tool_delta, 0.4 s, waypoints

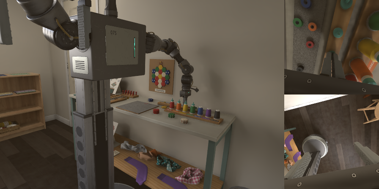R -147 -24 290, 0 100 0, -62 0 -79, 110. L 355 382 1346, 0 100 0, -62 0 -78, 4. Base. Camera 1226, 0 22 98, 100 -2 0

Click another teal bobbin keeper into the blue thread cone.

R500500500 L514508431500500500496 B500500500
